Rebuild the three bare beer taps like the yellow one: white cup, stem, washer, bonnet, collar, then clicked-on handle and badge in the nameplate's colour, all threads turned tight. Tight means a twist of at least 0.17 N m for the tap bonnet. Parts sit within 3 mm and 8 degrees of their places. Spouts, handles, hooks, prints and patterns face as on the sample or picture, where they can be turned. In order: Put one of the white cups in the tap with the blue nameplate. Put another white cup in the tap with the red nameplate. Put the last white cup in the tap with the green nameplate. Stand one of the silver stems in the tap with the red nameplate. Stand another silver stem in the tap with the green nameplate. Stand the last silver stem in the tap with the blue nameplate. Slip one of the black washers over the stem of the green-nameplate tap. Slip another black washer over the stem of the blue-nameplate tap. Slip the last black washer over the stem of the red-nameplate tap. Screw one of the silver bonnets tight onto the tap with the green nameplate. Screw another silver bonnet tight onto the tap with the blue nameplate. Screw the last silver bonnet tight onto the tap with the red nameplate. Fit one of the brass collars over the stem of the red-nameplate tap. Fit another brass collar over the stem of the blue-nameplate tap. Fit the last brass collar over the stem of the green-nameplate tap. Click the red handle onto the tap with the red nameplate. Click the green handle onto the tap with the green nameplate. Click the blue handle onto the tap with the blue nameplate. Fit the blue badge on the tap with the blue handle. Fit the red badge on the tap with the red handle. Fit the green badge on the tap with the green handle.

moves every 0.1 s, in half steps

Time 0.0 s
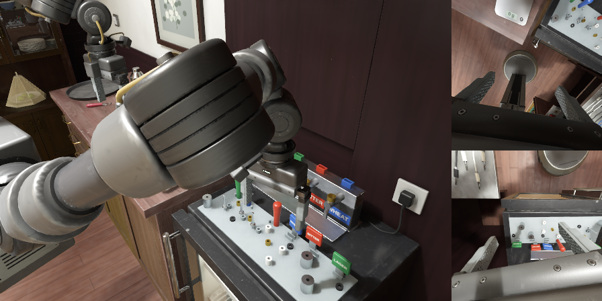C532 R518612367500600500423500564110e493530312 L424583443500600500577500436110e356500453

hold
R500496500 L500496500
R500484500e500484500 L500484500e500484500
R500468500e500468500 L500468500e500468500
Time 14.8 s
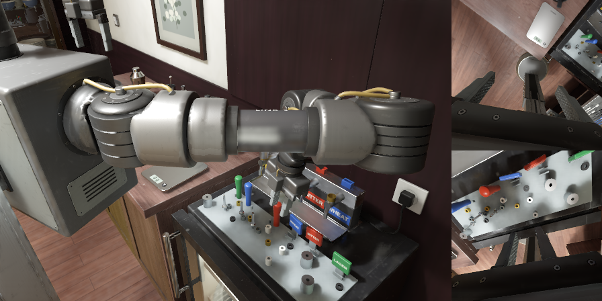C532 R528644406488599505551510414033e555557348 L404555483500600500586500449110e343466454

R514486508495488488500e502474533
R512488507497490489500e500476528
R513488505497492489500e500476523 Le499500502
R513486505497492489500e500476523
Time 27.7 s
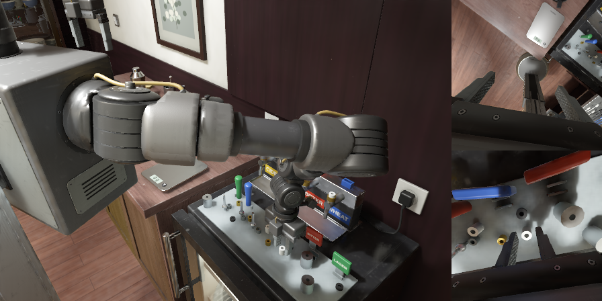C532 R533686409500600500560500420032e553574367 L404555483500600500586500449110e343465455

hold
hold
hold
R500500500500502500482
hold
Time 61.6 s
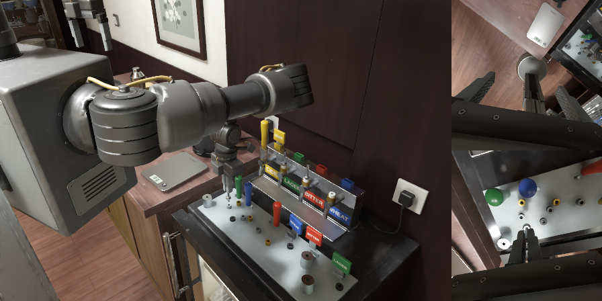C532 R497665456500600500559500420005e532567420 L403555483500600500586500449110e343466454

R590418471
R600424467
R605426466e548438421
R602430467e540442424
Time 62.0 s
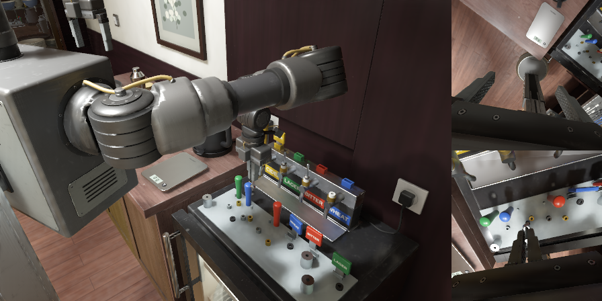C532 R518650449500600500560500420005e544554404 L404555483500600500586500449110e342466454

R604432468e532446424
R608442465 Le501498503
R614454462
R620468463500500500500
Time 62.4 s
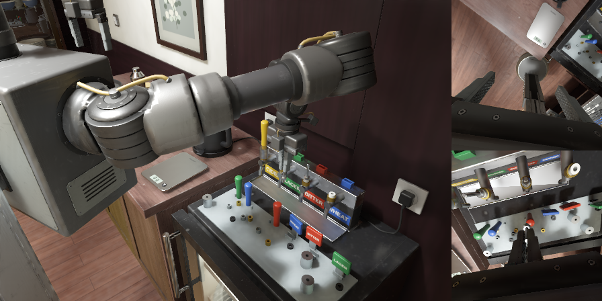C532 R541638442500600500560500420005e550545389 L404555483500600500586500449110e342466455

R624484461
R621494462
R615502465
R592508472
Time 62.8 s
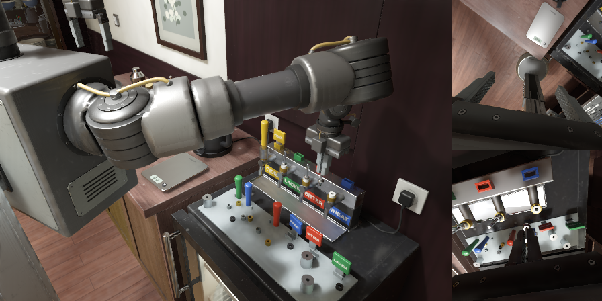C532 R566637434499600500559501420005e552545379 L404555483500600500586500449110e342466455

R561516482
R531516490
R511508497
hold
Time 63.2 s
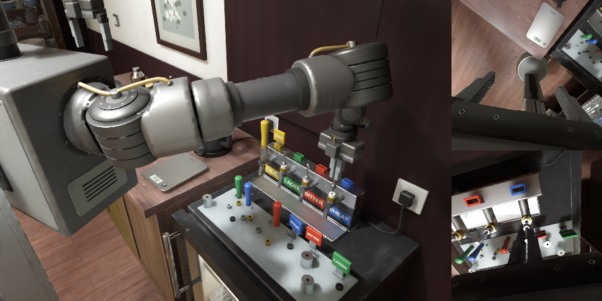C532 R572640432500600500560500420005e553547379 L404555483500600500586500449110e342466455

hold
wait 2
R500502500
R500506500
R500510500
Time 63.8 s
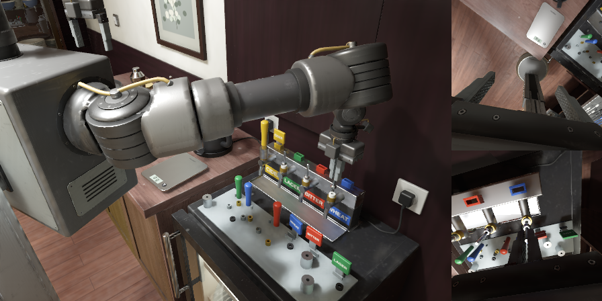C532 R572641432500600500560500420005e553547379 L404555483500600500586500449110e342466455

R500512500
R500512500
R500510500
R500510500
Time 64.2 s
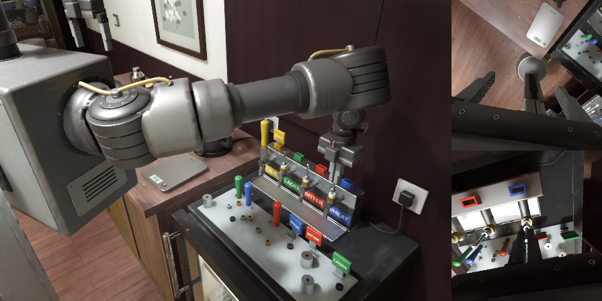C532 R572643432500600500560500420005e553548380 L404555483500600500586500449110e342466455

R500510500
R500510500
R499510502
R497510501
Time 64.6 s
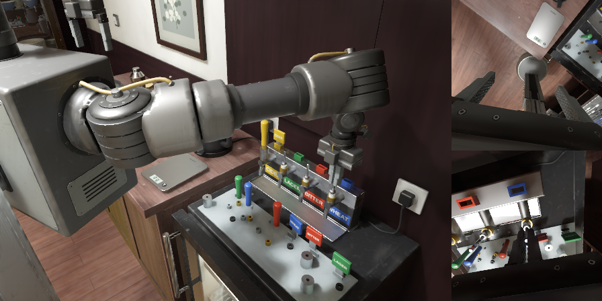C532 R572646432500600500560500420005e553550380 L404555483500600500586500449110e342466455

R498510499
R500508500
hold
hold
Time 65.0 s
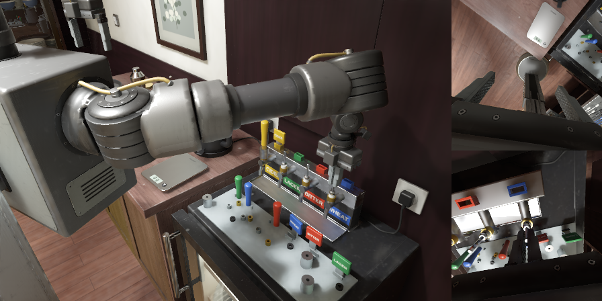C532 R572646432500600500559500420005e553550380 L403555483500600500586500449110e342466455

hold
R502502501
hold
hold
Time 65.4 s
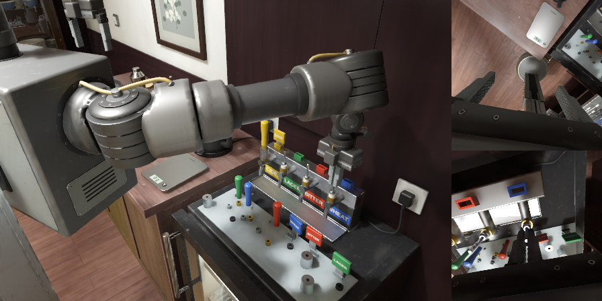C532 R572646432500600500559500420005e553550381 L404555483500600500586500449110e342466455

hold
R500500500
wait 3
R500500500500500500528
hold
hold
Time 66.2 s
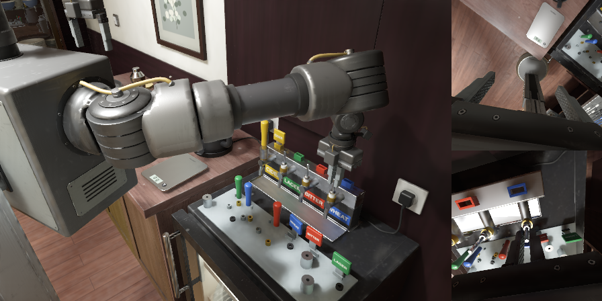C532 R572646432500600500559500420018e553550380 L404555483500600500586500449110e342466455

hold
hold
R498488499
R497470498
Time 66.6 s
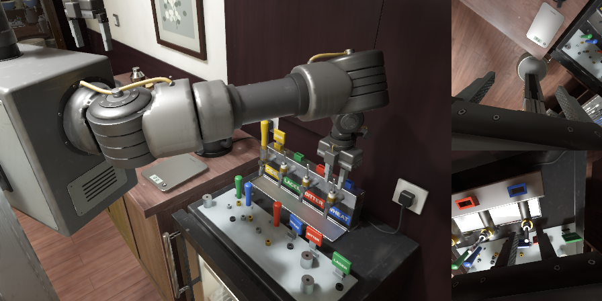C532 R572645432500600500560500420033e553550380 L404555483500600500586500449110e342466455

R486454501
R465448505
R438454511500504500500
R415468516500506500500
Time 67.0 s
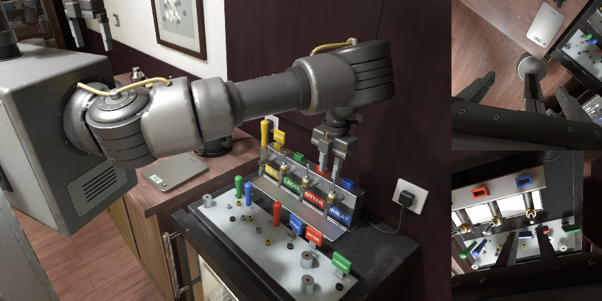C532 R565636433500600500559500419033e553545378 L404555483500600500586500449110e342466455

R397488519500508500500
R390506519499508502500
R391524518499510502500e493506533
R399536518499510502500
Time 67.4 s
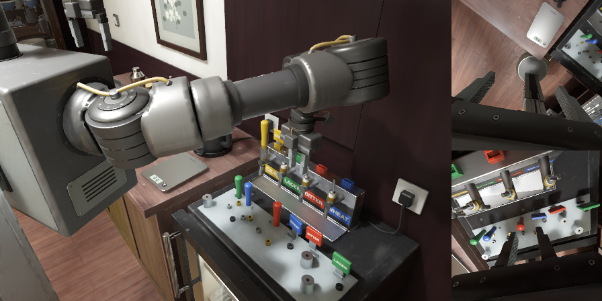C532 R543636437500600500554500416033e552545381 L404555483500600500586500449110e342466455

R405552517499510502500
R412566516500510500500
R413580515500512500500
R415586516502512501500
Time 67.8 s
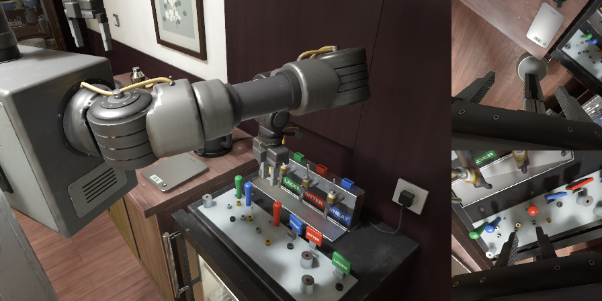C532 R524649441501600500547500412033e549553393 L404555483500600500586500449110e342466454

R415590516502512501500
R416590514500512500500
R420586514500510500500e460566562
R423586513500508500500e458562557
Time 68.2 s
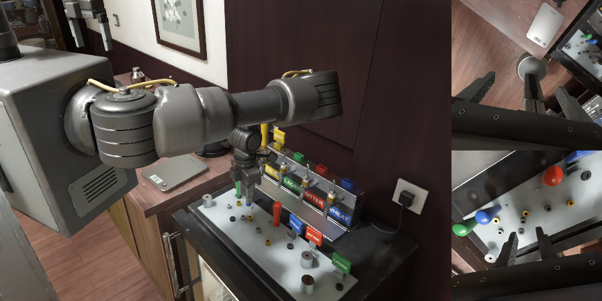C532 R507668444500600500539500408033e542567406 L404555483500600500586500449110e342466454

R440576512502506501500
R462562506
R482536503
R494516499
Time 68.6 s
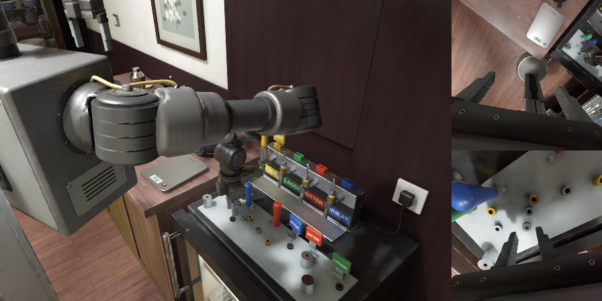C532 R498681445500600500537500407033e536577412 L404555483500600500586500449110e342466455

hold
hold
R500500500
R499514502
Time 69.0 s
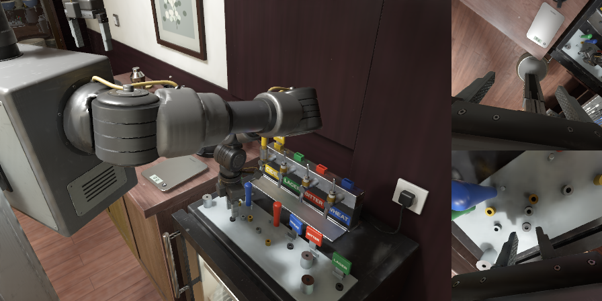C532 R498681445500600500537500407033e536578412 L404555483500600500586500449110e342466455

R499528502
R500532500
R503528499
R501520498
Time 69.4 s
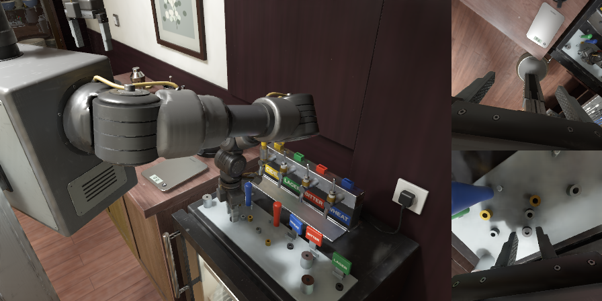C532 R498687445500600500537500407033e535582412 L404555483500600500586500449110e342466455

R500512500
R497506501
hold
R500500500
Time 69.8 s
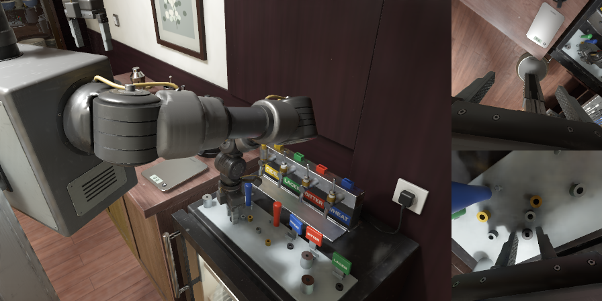C532 R497689445500600500537500407033e534583412 L404555483500600500586500449110e342466455

hold
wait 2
R500500500500500500482
hold
hold
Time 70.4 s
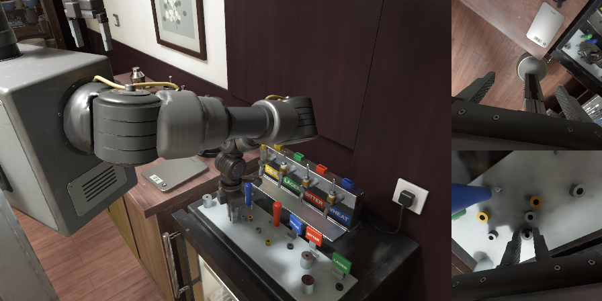C532 R498689445500600500537500407019e534583412 L404555483500600500586500449110e342466455

hold
R502488501
R505466503500500500496
R517438510
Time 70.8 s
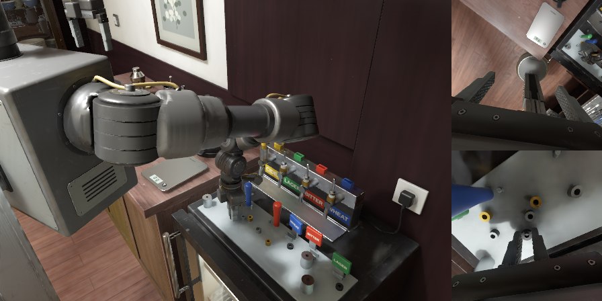C532 R498686446500600500537500407018e535581412 L404555483500600500586500449110e342466455

R533412519
R545396526e526416492
R552390530
R555390532
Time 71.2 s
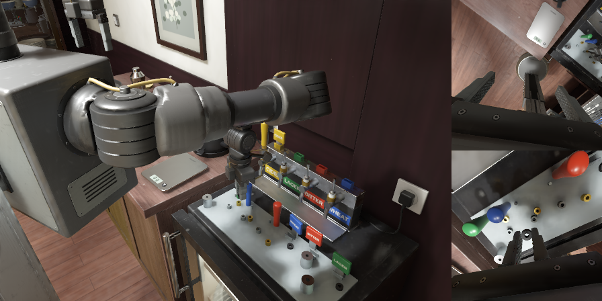C532 R507666451500600501537501407018e540566410 L404555483500600500586500449110e342466455

R555388532
R557394533
R561402535e501428494
R566420538e490426506
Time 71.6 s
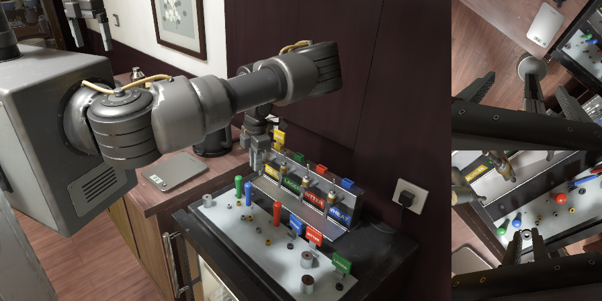C532 R519644458500600500537501407018e542550407 L404555483500600500586500449110e342466455

R573440545e486442513
R580464549
R587484550
R575506541
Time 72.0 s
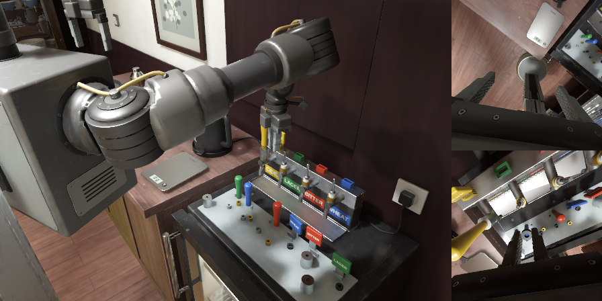C532 R535635467499600500537500407018e539543410 L404555483500600500586500449110e342466455

R552518530
R528520516
hold
hold
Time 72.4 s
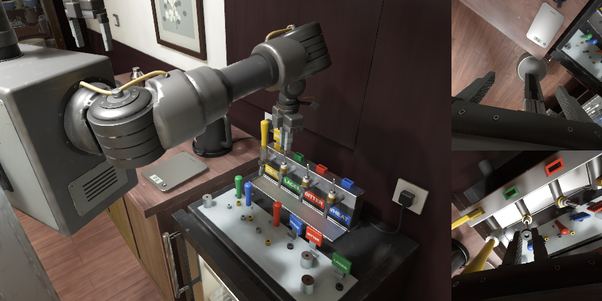C532 R543638472500600500537500407018e537545414 L404555483500600500586500449110e342466455

hold
R500500500
hold
hold
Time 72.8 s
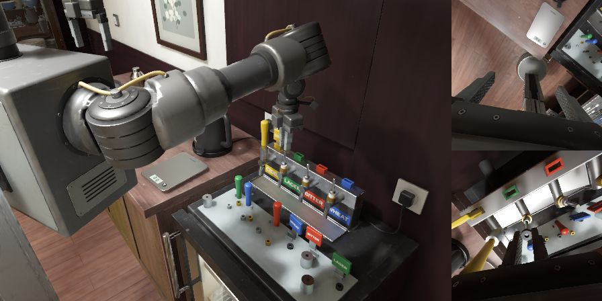C532 R543638471500600500537500407018e537546414 L404555483500600500586500449110e342466455

hold
hold
R498504499
R500508500
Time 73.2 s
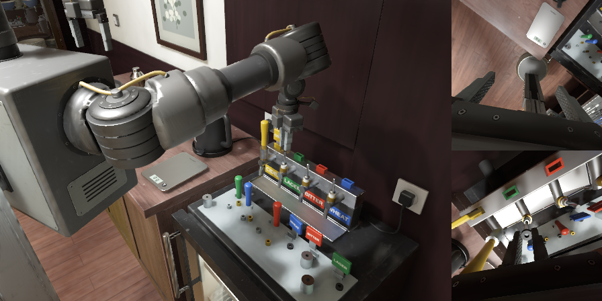C532 R542638471500600500537500407018e537546414 L404555483500600500586500449110e342466455

R500512500
R502512501
R502510501
R500510500
